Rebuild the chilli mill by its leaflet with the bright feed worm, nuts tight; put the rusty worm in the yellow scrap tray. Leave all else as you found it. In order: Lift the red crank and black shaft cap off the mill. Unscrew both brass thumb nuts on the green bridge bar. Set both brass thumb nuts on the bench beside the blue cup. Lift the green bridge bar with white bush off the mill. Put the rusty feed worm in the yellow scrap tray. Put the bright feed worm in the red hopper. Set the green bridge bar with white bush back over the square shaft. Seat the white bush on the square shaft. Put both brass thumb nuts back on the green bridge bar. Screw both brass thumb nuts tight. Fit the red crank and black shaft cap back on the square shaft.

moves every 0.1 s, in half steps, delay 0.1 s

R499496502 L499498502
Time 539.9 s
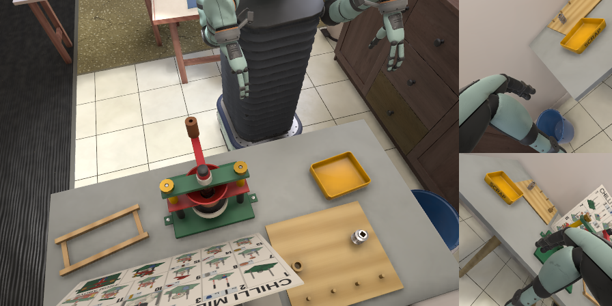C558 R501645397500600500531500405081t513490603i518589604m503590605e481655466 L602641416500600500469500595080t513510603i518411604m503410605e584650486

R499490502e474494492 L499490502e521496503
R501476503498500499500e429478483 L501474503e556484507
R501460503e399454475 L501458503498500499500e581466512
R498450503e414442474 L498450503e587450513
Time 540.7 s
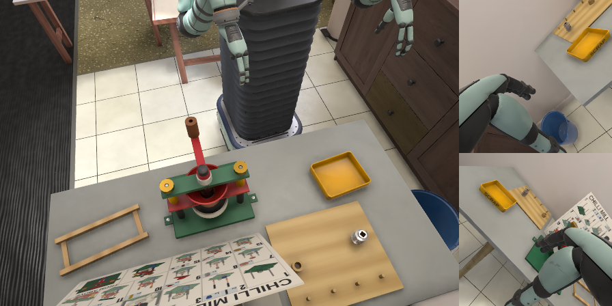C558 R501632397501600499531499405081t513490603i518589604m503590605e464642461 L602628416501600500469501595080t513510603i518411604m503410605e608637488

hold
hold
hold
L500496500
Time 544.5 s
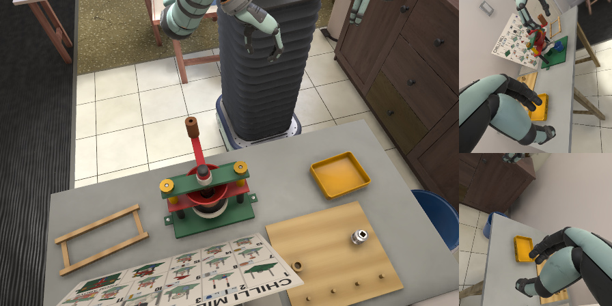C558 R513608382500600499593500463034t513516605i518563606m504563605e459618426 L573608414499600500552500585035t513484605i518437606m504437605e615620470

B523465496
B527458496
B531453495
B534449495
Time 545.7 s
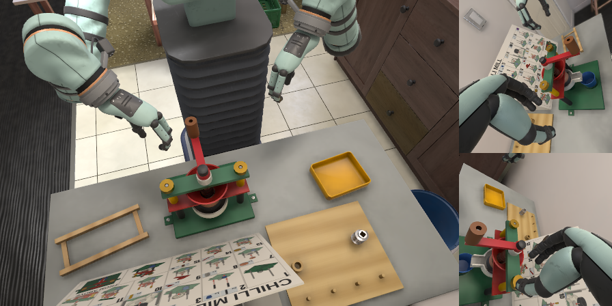C558 R458609324500600500591500459034t513516605i518563606m504563605e410618373 L520608353500600500556500583035t513484605i518437606m504437605e567620410

B518472497
B513480498
B508488499
hold
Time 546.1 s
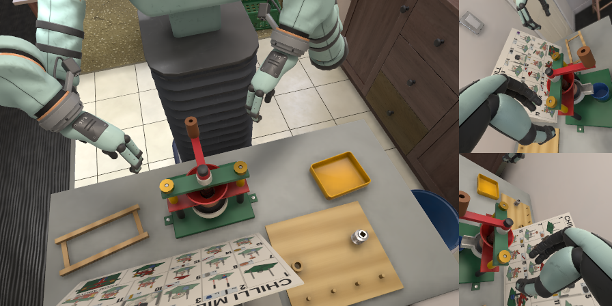C558 R448609314500600500591500458034t513516605i518563606m504563605e399618362 L511608343500600500557500582035t513484605i518437606m504437605e557620398

hold
hold
hold
hold
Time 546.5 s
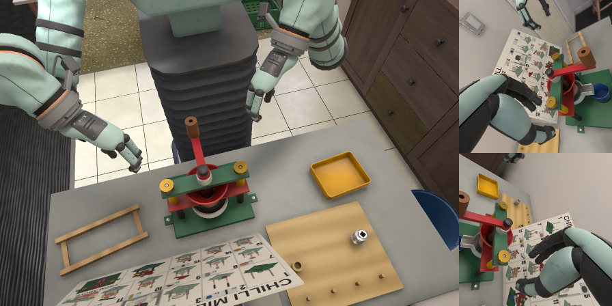C558 R449608315500600500591500458034t513516605i518563606m504563605e398618361 L511608343500600500557500582035t513484605i518437606m504437605e556620397

hold
E488508
E468522
E452533
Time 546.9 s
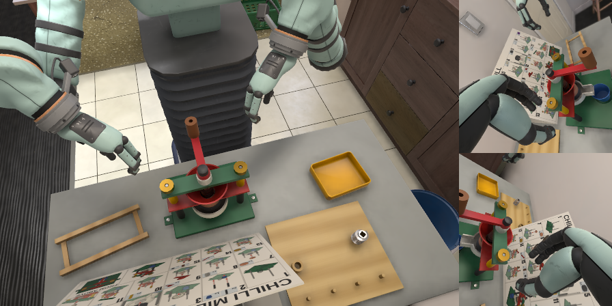C558 R448609314500600500591500458034t513516605i518563606m504563605e398618361 L510608343500600500557500582035t513484605i518437606m504437605e555620397

E454532
hold
hold
hold
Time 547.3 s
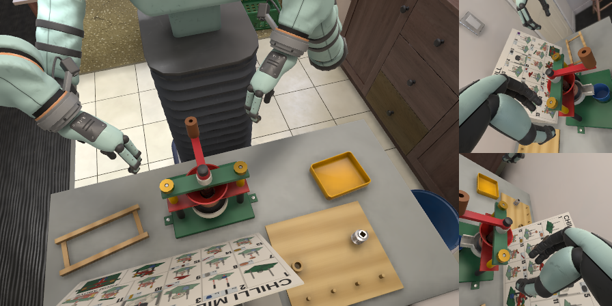C558 R448609314500600500591500458034t513516605i518563606m504563605e398618361 L511608343500600500557500582035t513484605i518437606m504437605e555620397

hold
hold
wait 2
R514500504500494500500 L491498502500506500500
R532502504500486500500 L482500499500512500500
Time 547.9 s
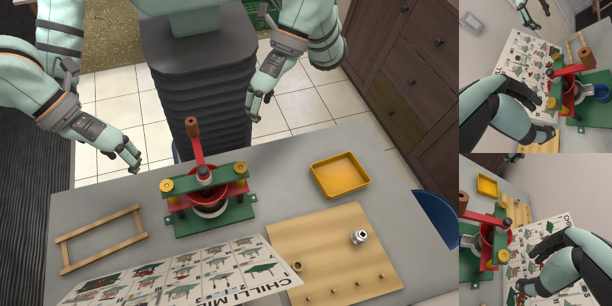C558 R449609314500600500591500459034t513516605i518563606m504563605e398618361 L510608343500600500557500582035t513484605i518437606m504437605e555620397

R550506505500476500500 L470504496500520500500e486498492
R564508507500470500500 L460506496500528500500e489494489
R572510509500466500500 L456506495500530500500e483496485
R576512512500466500500 L456508495499532502500e484494483
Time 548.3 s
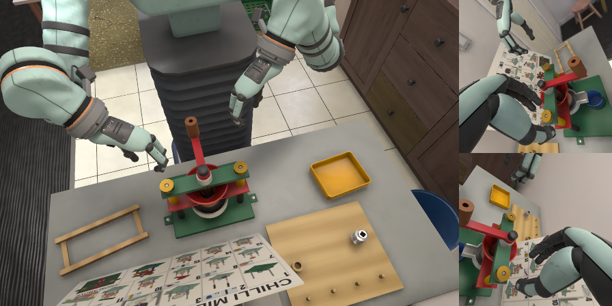C558 R461611315500600500597500477034t513516605i518563606m504563605e405618359 L503610342500600500571499571035t513484605i518437606m504437605e553619395

R580516517500468500500e569504498 L454508494499534502500e490490483
R581516521498470499500e562500502 L452506494498534501500e493482480
R567512522498478499500e536496497 L447508490498534499500e492478477
R543508516500486500500 L439512488500532500500e489474472
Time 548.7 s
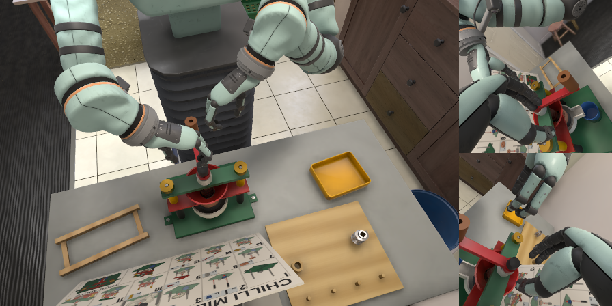C558 R478615318499600500600501500034t513516605i518563606m504563605e418617358 L493612339500600500586500551035t513484605i518437606m504437605e550616391

R518502509501492498500 L435514487499530502500e487470470
L440512486499528502500e487470470
R499498502 L456510488499522502500e488476476
L473506493499514502500e491484485
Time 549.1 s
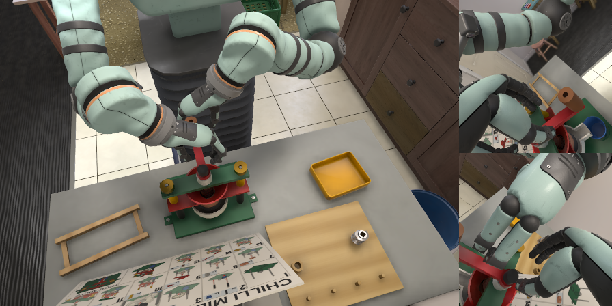C558 R482616320500600500600500505034t513516605i518563606m504563605e421617358 L480616336500600500595499530035t513484605i518437606m504437605e548610384

L488500499
L499498504498502499500
hold
hold
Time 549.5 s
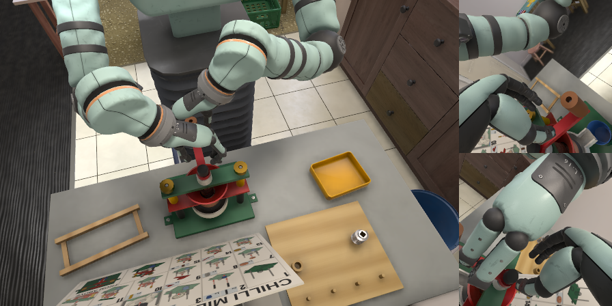C558 R482616319500600500600500505034t513516605i518563606m504563605e422617358 L477616335500600500597500526035t513484605i518437606m504437605e547607382

R499514504t500502500i500498500m500498500e491506504 L500512500t500497500i500503500m500503500e508500502
R499532504t500505499i500496499e485512510 L500528500m500501500e513502506
R498536501t500501500i500498500 L499538502501500502500t501491498i500507498m500503499e507514512
R499532502 L499542504t500498500i500503500m500501500
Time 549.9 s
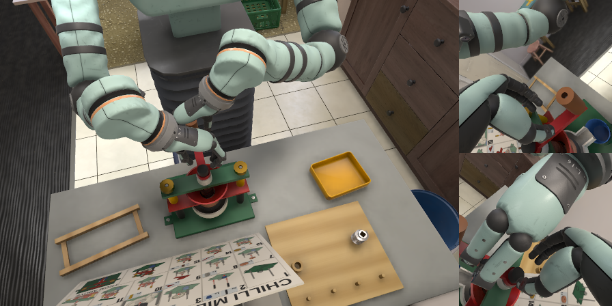C558 R482621320500600500600500505030t513519604i518560605m504562605e420618359 L477621335500600500597500526030t513482604i518440606m504438605e548608383

R501528504 L501538502t500501500i500499500m500501500
R499524504e495510511 L501532502
R499514502e493502504 L499526502
Re498500499 L499520502e503504505
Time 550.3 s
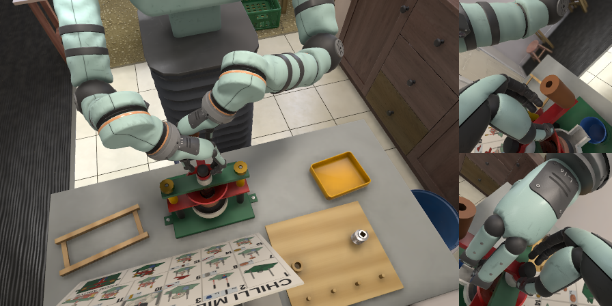C558 R482627320500600500600500505031t513518605i518561606m504561605e419622362 L477629335499600501597501526028t513481604i518440605m504440605e548612386

L499510502e506498500
L501502502
hold
hold
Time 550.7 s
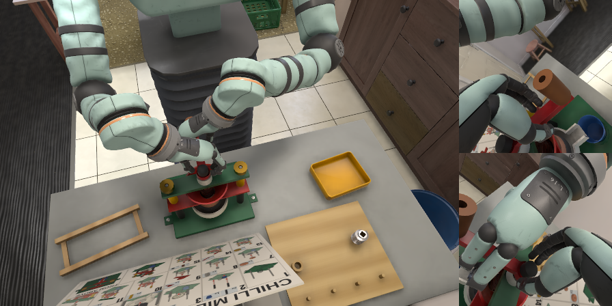C558 R482628320500600500600500505031t513518605i518561606m504561605e419622363 L477632335499600500597501526029t513481604i518440605m504440605e549613387

Rt500503500i500496500m500497500 Lt500498500i500502500m500502500
Rt500505500i500494500m500495500 Lt500496500i500505500m500505500
Ri500494500m500495500
Rt500505500i500494500m500495500 Lt500496500i500505500m500505500
Rt500505500i500494500m500495500 Lt500497500i500505500m500505500
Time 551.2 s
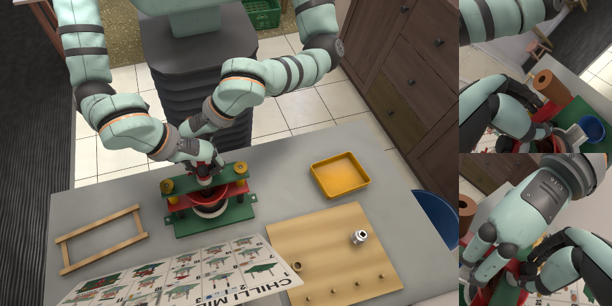C558 R482628320500600500600500505022t513521605i518556606m504557605e419622363 L477632335499600500597501526022t513478604i518444605m504443605e549613387

Ri500494500m500495500 Lt500497500i500505500m500505500
Rt500499500i500499500m500495500 Lt500497500i500505500m500505500
Rt500505498i500495498m500499499 Lt499500500i500501500m500501500
Rt501515496i499489496m500497498 Lt500491498i500505498m500502499
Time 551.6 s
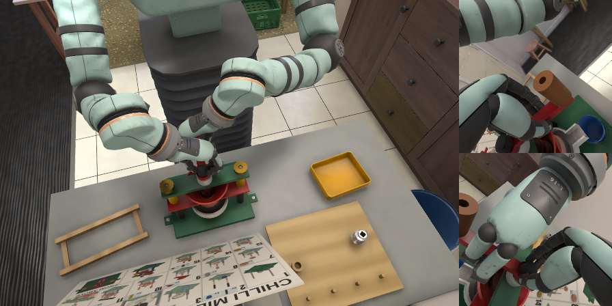C558 R482627320500600500600500505017t513523605i518552606m504553606e419622363 L477632335499600500597501526015t513477605i518449606m504448606e549613387

Rt502522492i499485494m500494497 Lt502483494i499510496m500504497
Lt503477491i499513494m500507496
Lm500507497
Lt502479492i500515494m500508497
